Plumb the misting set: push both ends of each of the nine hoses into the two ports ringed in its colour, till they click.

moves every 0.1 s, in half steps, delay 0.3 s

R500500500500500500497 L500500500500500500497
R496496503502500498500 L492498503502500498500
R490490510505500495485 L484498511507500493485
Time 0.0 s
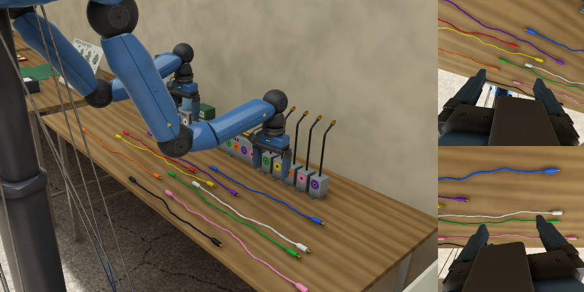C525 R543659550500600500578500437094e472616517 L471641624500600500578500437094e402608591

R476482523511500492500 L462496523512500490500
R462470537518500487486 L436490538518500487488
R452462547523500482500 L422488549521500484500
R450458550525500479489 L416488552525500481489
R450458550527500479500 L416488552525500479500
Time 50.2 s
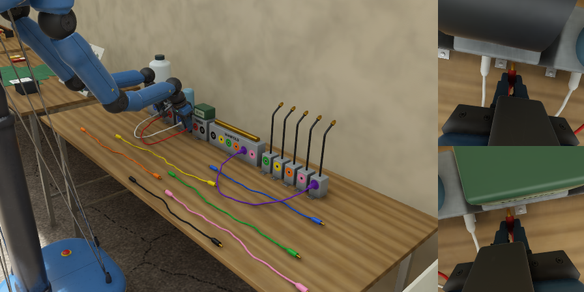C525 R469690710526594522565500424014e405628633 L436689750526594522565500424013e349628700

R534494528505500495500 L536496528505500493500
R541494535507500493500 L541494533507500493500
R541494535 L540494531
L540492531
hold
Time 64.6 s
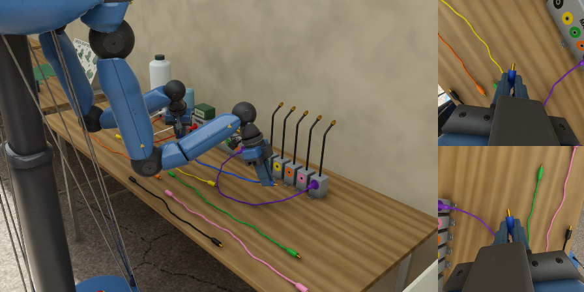C525 R537666548534592481451500413014e445640537 L461666638503592539600500493013e384638615

B500563500
B500564500
B500564500
B500562501
B500560501
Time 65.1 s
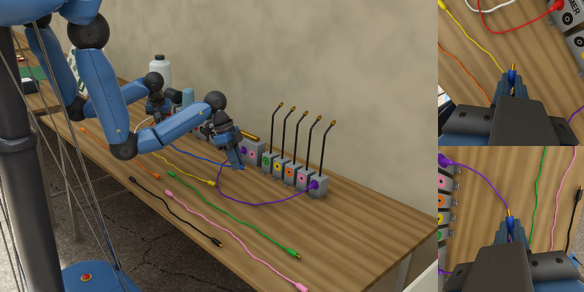C525 R514666575534592481451500413014e423640564 L439666665503592539600500493013e362638641

B500557501
B500552500
B500547500
B500541500
B500535500
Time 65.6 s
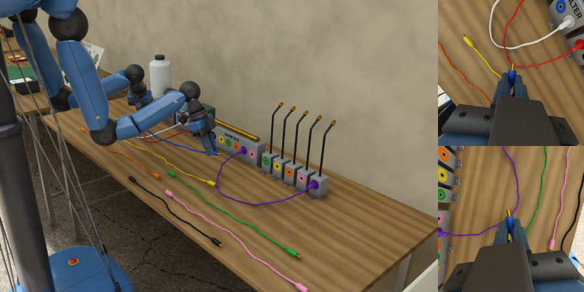C525 R491665602534592481451500413014e402640589 L415666692503592539600500493013e340638666

B500528500
B500521500
B500514501
hold
hold
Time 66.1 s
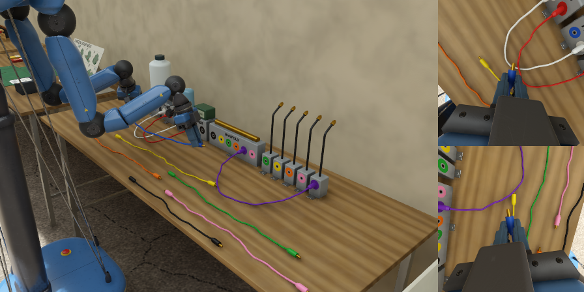C525 R481665615534592481451500413014e390640602 L405666704503592539600500493013e329638680

hold
hold
hold
hold
R489496520500496500500 L499498508500502500500
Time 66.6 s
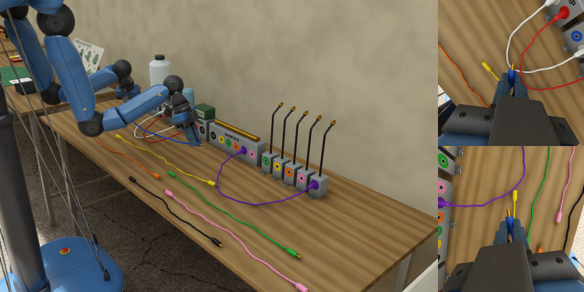C525 R481666614534592481451500413014e389640603 L405666704503592539600500493013e328638681

R481494540500490498500 L504494513
R473492562500484498500 L508492519502504500500
R464490582500478498500 L511490524502508500500
R458490593500476498500 L512488530502508500500
R456488595500476500500 L510488531502506500500
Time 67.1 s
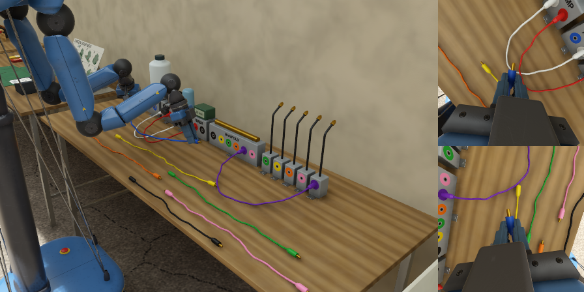C525 R476664625537592484460500409014e387640604 L406664708504592540600500491013e328638682

R457488597500476500500 L510488531504506499500
R459488597500476498500 L510488531504508499500
R458490595500476498500 L511488528502508500500
R456490595500476500500 L511488528502506500500
R456490595502474500500 L510490531502508500500
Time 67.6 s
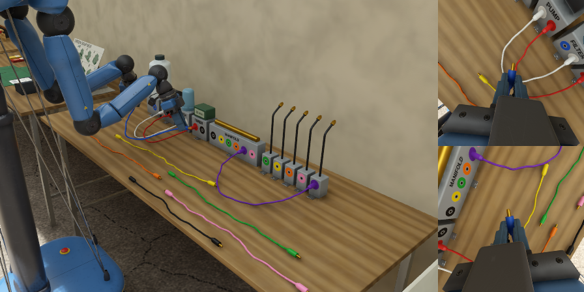C525 R465661649541591491479500402014e385640608 L408662716507591541599500484013e331637684

R461492597502474500500 L509492537502510500500
R463496598500472500500 L506496546500514500500
R466500602500470502500 L504502556500518500500
R472508601501468504500 L502508567498524500500
R476514600501466506500 L498514576496528501500
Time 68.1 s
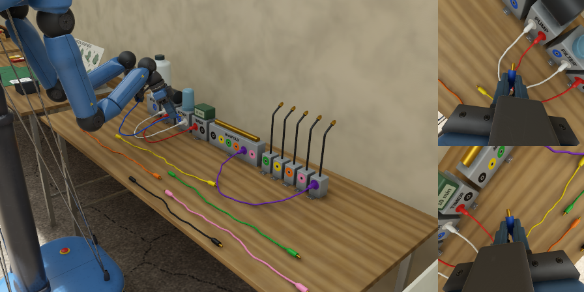C525 R454659676543590501504500400014e386639616 L411659726510590541597500475013e333637687

R481518597499466506500 L495518584496530501500
R485522596499466508500 L494522589496534501500
R487526594499466508500 L494528589496534503500
R486532592497466507500 L494532589496534503500
R490544587497468507500 L495544582496532503500
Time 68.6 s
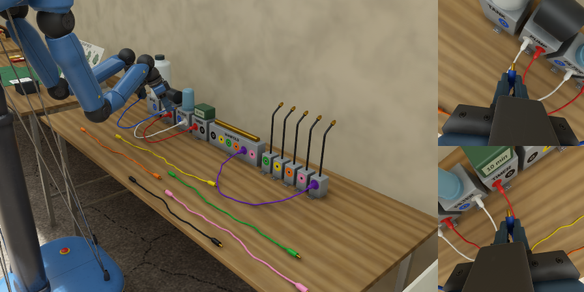C525 R447664704536593513535500406014e390635629 L410664747520592534586500450013e331636694

R494558580497470507500 L496558576496528503500
R498572567499474504500 L500572565498524502500
R502578555501482504500 L503578552498518502500
R504568534500490502500 L506566531500512502500
R507548517500494500500 L507546515
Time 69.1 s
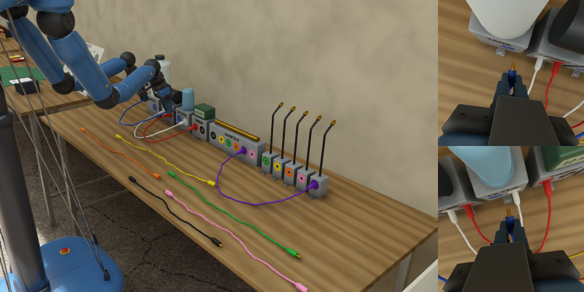C525 R444680728525595519562499421014e395626644 L409681771526594523567500426013e333633705

R505524503 L505522505
L500504500500500500500
hold
hold
R502500500
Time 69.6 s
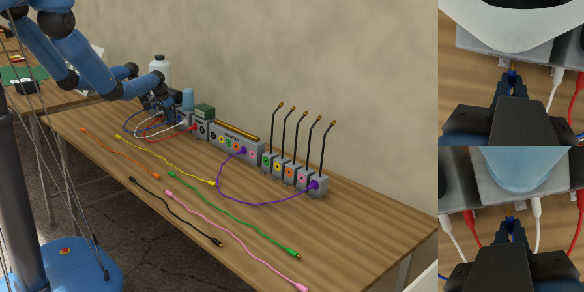C525 R445689732524595520565500424014e397623649 L410689775526594522565500424013e335631709

hold
L502500500
L504500497
hold
hold
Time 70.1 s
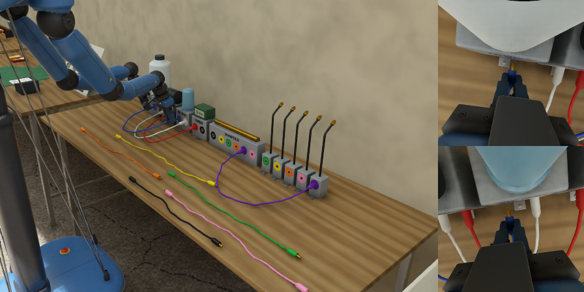C525 R445689732524595520565500424014e397623649 L410689775526594522565500424013e335631709

hold
R507500507500500502500 L505500507
R515500514 L513500514
R519500517 L519498517
R520500519 L522498518
R524496520502500498500 L526496522503500495500
